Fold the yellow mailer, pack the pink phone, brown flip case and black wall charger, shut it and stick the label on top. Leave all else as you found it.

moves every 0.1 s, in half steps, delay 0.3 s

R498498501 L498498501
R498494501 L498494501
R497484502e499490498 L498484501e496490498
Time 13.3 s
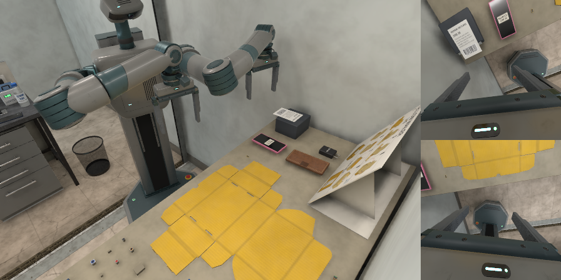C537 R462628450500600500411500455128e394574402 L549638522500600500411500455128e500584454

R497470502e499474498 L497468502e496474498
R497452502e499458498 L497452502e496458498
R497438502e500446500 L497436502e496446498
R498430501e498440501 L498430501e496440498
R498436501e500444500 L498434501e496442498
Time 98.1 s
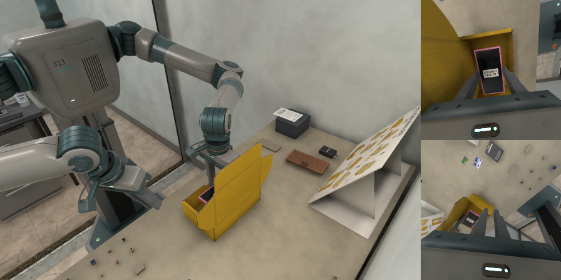C537 R451631362527593525409517537019e350568326 L496656393501600500432501573069e507594478

L499570503e486530497
L498556504
L499540503
L498524501
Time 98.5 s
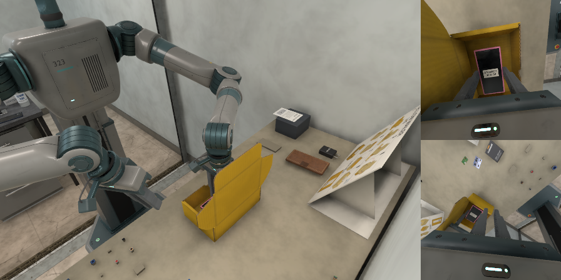C537 R451631362527593525409517537019e350568326 L496669393500600500432499573069e505599477

L498512501499500498511
hold
hold
L499498503500500500500
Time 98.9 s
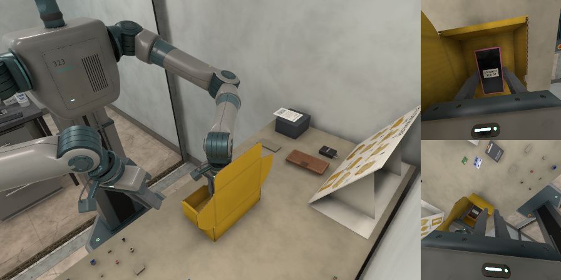C537 R451631362527593525409517537019e350568326 L496676393500600500432500573070e503603478

hold
hold
hold
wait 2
L499498503
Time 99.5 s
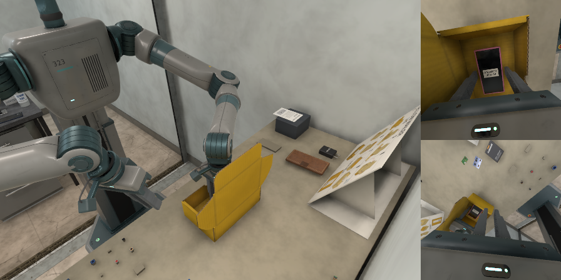C537 R451631362527593525409517537019e350568326 L496676393500600500432500573080e503603478

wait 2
L497454507
L496408512
L506368524498496501500
L522364541498490501500
L553392570496472501500
L582430597494456502500e545464602
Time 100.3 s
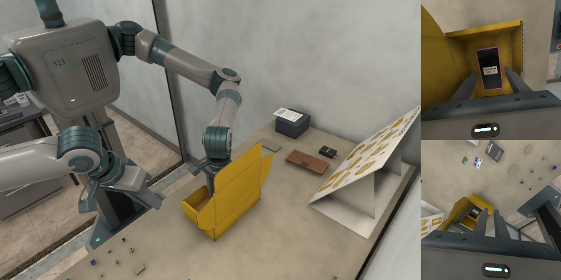C537 R451631362527593525408517537019e350568326 L496669394500600500432500573080e504601478

L604464619493444500500e541482633
L616484630491438501500
L619492635491436501500
L619496635491434501500
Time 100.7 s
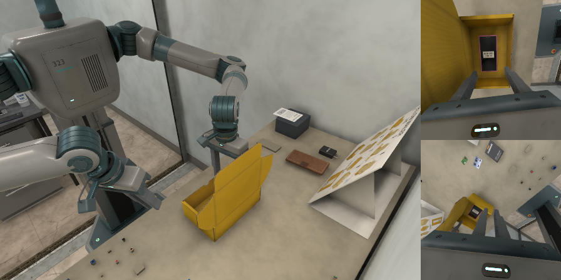C537 R451631362527593526409517537019e350568326 L504653404500600497421502562080e511593488

L622496628490434499500
L625496619490434499503
L637498592490434499500
L645500565490434499505
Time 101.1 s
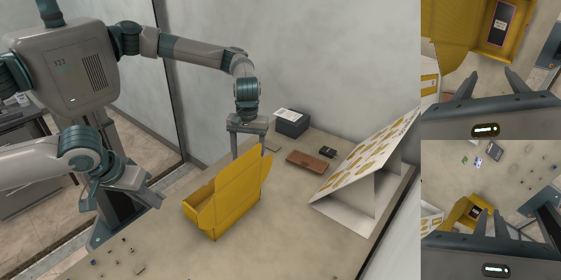C537 R452631362527593525409517537019e350568326 L523651425502600492405504531080e516592512

L650504536490434499500e503488505
L649506520492434498503e505490478
L642506510492434498500e504494459
L632506505492434498504
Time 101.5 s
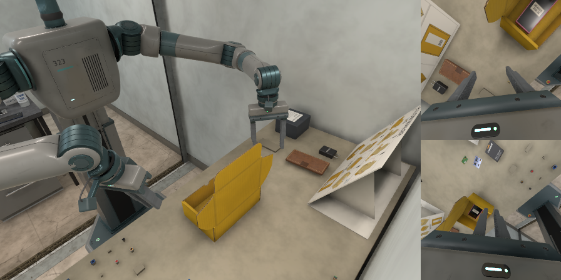C537 R452631362527593525409517537019e350568326 L545651439505599488400504495088e516591528

L618514505491434497500
L601524501489436498504
L579538501491436497500
L557546499491438497500
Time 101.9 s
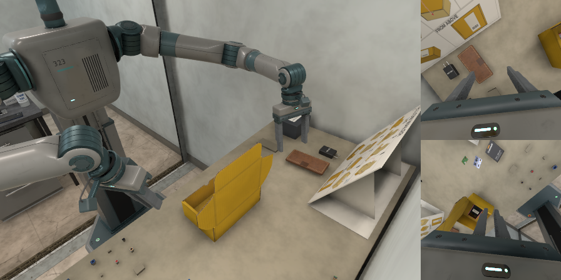C537 R452631362527593525408517537019e350568326 L568653441509599486408503460095e517589524

L536544500493454497500
L521538499496472498500
L512522500
hold
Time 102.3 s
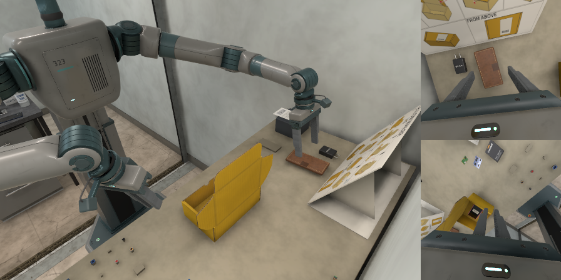C537 R452631362527593525408517537019e350568326 L580659441515598485428500431099e516591518

hold
hold
hold
hold
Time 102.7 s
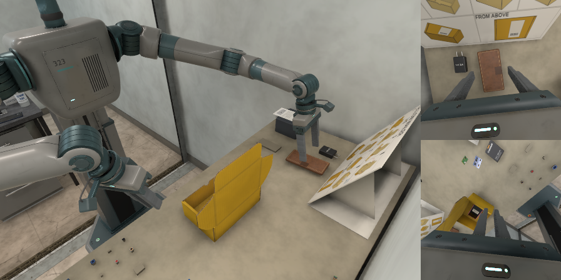C537 R452631362527593525408517537019e350568326 L583663441517598485434500425099e515594516

hold
L494498499
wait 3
L497496499
hold
